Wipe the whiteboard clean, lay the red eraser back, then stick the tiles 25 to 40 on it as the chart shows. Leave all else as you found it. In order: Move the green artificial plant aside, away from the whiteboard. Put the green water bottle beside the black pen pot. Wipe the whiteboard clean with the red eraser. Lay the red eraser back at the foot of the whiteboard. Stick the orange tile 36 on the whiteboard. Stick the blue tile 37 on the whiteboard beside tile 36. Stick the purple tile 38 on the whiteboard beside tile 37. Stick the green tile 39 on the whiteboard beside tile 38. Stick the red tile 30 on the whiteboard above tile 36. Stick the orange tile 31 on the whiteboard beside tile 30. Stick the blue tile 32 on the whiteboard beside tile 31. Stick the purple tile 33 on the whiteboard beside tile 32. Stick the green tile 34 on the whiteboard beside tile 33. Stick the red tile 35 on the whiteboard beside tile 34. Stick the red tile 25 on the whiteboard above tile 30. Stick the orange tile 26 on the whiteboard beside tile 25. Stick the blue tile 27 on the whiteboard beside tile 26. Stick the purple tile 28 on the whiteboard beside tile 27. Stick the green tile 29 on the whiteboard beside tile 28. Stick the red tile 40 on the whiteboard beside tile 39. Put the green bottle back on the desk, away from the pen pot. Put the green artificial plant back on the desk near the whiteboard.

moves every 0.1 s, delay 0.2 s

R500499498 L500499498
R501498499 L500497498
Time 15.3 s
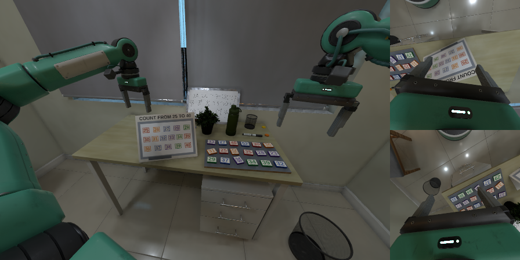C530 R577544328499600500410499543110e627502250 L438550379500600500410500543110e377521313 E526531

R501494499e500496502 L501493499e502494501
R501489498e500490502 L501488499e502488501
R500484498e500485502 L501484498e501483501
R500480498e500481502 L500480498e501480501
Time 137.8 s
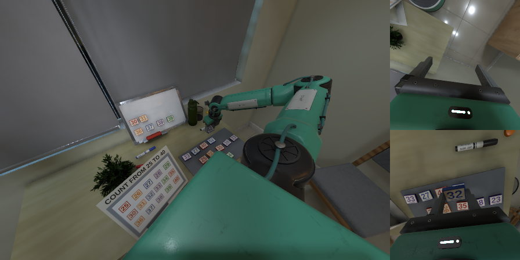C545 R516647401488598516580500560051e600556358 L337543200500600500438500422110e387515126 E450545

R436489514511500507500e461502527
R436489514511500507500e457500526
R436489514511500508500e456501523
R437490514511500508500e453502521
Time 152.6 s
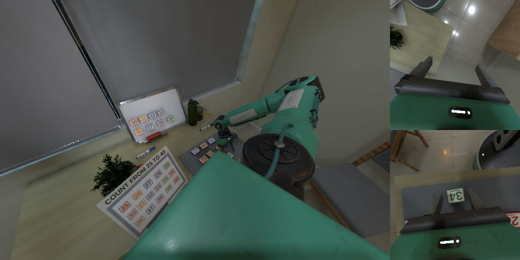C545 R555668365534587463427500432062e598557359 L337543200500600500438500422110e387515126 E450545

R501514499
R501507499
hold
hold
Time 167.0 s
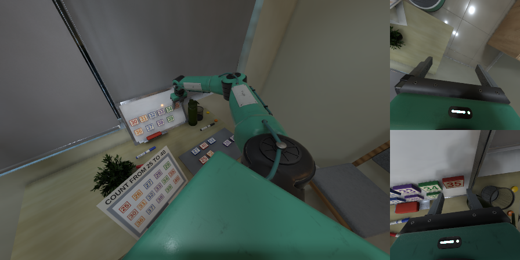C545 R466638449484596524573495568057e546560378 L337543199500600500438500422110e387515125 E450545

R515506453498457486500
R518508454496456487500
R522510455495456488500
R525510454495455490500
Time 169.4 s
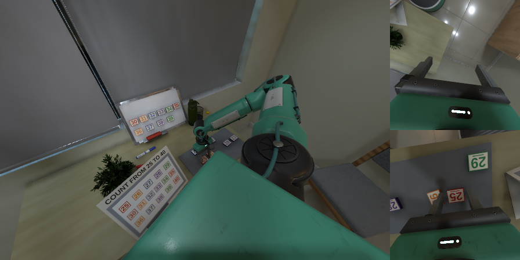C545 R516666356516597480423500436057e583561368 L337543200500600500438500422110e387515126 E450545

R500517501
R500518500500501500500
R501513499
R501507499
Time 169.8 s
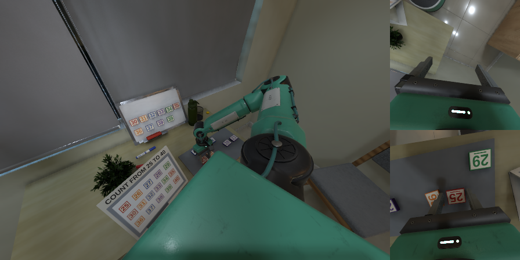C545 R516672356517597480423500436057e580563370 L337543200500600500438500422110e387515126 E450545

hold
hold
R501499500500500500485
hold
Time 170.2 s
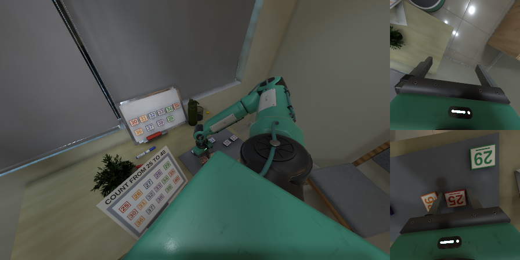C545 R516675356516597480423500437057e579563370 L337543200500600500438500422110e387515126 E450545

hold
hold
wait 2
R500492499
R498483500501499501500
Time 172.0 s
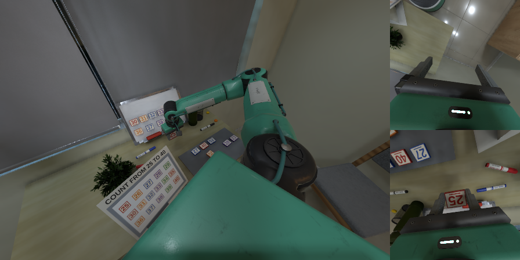C545 R460639380487597519422502438051e556557378 L337543200500600500438500422110e387515125 E450545

R439480528513501510500e456496505
R440481528513501510500
R440481529513500510500
R440481529513500510500
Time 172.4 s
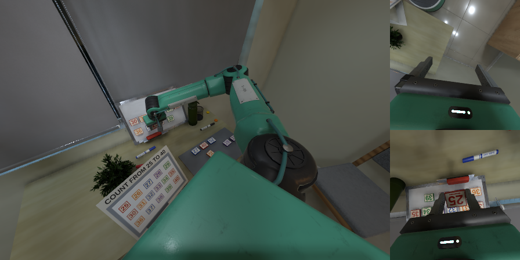C545 R433630391474590536420501440051e537554379 L337542200500600500438500422110e387514126 E450545

R440484530513501510500
R441487531512500510500
R448494531510500508500
R458499529508500506500
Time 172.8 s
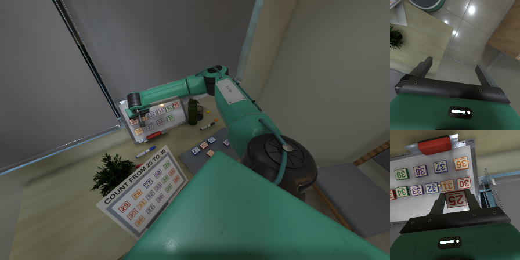C545 R406623404462577551420500440051e517556377 L337542200500600500438500422110e388515126 E450545

R473503523505500504500
R487506515e482505493
R497504508
hold
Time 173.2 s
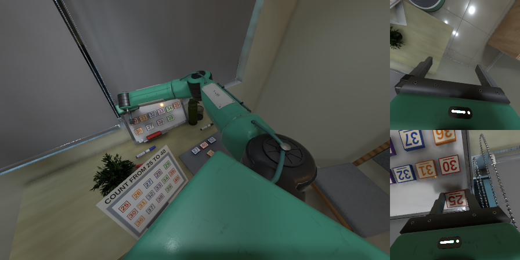C545 R393625413458571557420500440051e505561373 L337543199500600500438500422110e388515125 E450545

hold
hold
hold
hold
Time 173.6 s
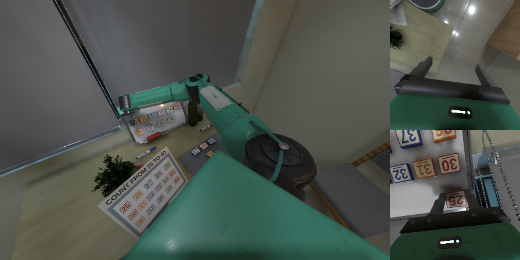C545 R392627414458571557420500440051e505562373 L337544199500600500438500422110e388516125 E450545

R502499500
hold
R502499500
hold
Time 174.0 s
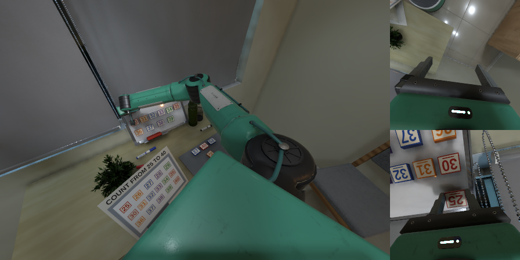C545 R392627414458571557420500440051e505562373 L337544199500600500438500422110e388516125 E450545

hold
hold
hold
hold
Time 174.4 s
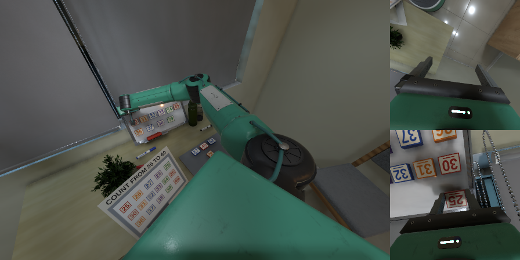C545 R393627414458571557420500440051e505562373 L337544199500600500438500422110e388516125 E450545

hold
hold
hold
R501501502
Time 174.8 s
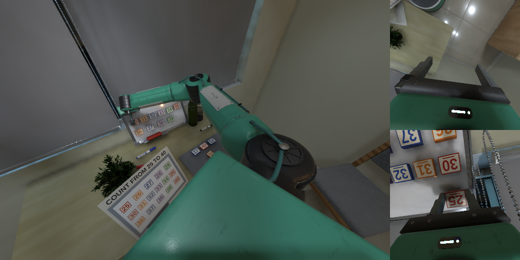C545 R393627414458571557420500440051e505562373 L337544199500600500438500422110e388516125 E450545

R500503504
R498504504
R498503504
R499502503
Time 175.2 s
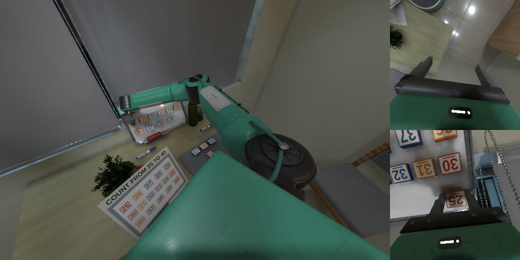C545 R392628416458571557420500440051e504563372 L337544199500600500438500422110e388516125 E450545

R501501502500500500510
R502500500500500500509
R502499500
hold
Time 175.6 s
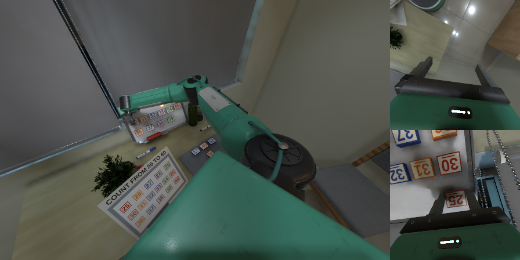C545 R391629416458571557420500440060e503563372 L337544199500600500438500422110e388516125 E450545

R501499500
hold
hold
hold
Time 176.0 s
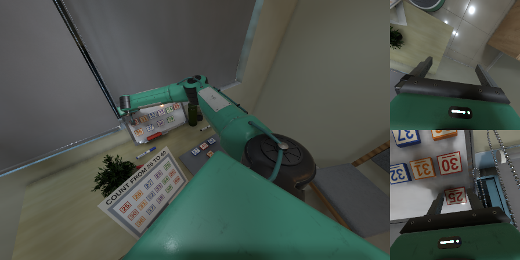C545 R391629416458571557420500440060e503563372 L337544199500600500438500422110e388516125 E450545

hold
hold
hold
hold
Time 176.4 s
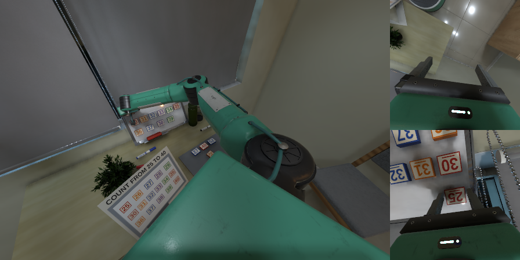C545 R391629416458571557420500440060e503563372 L337544199500600500438500422110e388516125 E450545

hold
hold
hold
hold
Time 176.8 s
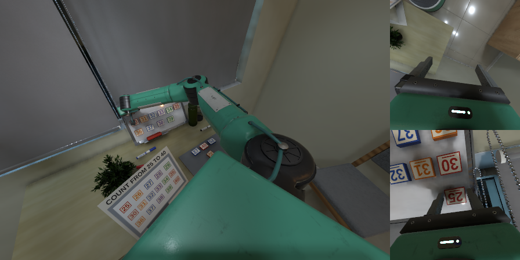C545 R391629416458571557420500440060e503563372 L337544199500600500438500422110e388516125 E450545

hold
hold
hold
hold
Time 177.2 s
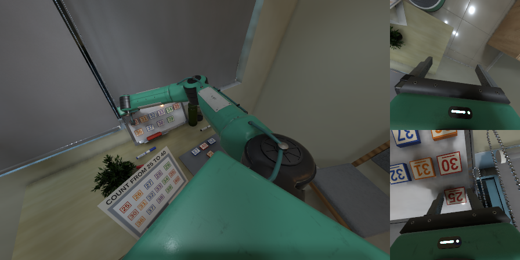C545 R391629416458571557420500440060e503563372 L337544199500600500438500422110e388516125 E450545

hold
hold
hold
hold
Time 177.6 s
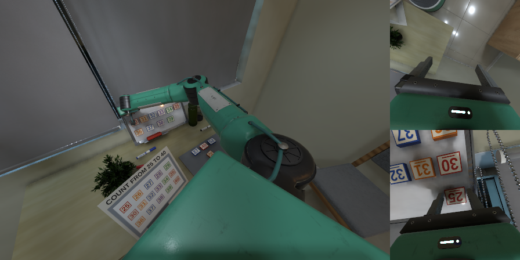C545 R391629416458571557420500440060e503563372 L337544199500600500438500422110e388516125 E450545

hold
hold
hold
hold
hold
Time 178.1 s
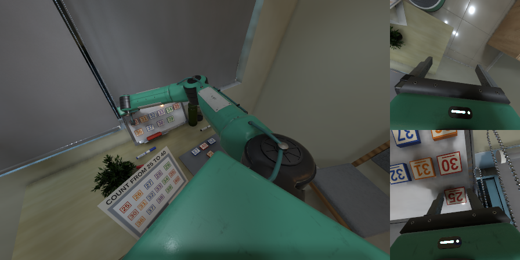C545 R391629416458571557420500440060e503563372 L337544199500600500438500422110e388516125 E450545

R503497498
R505495496500500501500
R508493493
R512492488499501500503
R525493481496503501500
R540495475492506503500
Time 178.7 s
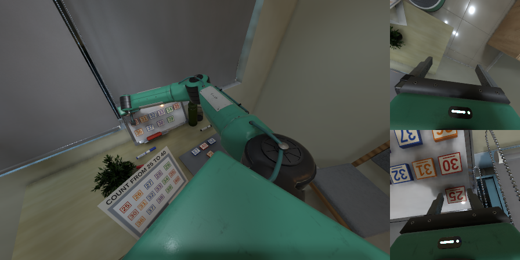C545 R393627414458571557420500441061e507562373 L337544199500600500438500422110e388516125 E450545

R554501473487509505500
R562508474483511505500
R565513476481513505500
R565515477481515505500
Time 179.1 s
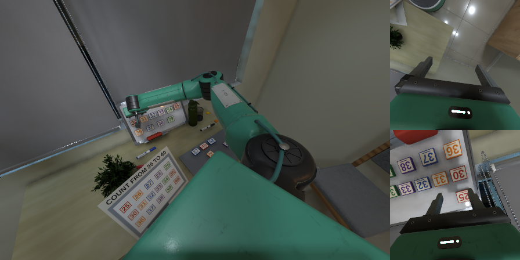C545 R412626404460576550414487450063e528561378 L337544199500600500438500422110e388516125 E450545

R565516477480515504500e555502497
R565516477480515503500e554499494
R565517478481516502500e553498491
R565518478481517501500
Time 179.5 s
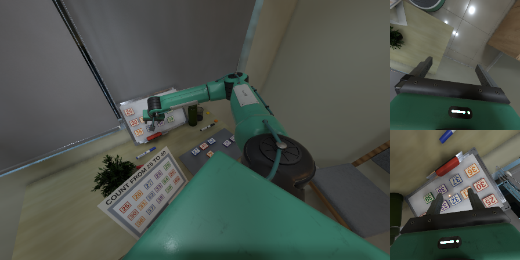C545 R440633394464586535407471476063e553562378 L337545200500600500438500422110e387516125 E450545

R565518478481517500500
R566519478481517500500
R565519479481517499500
R565519479481518498500
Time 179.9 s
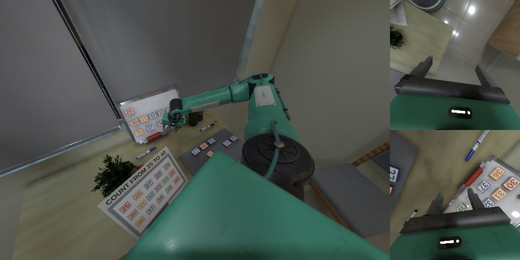C545 R468640386469593519406468508063e576561371 L337544200500600500438500422110e387516125 E450545

R564520479482518497500
R564522479483517496500
R563523479483517496500
R561525480484517495500
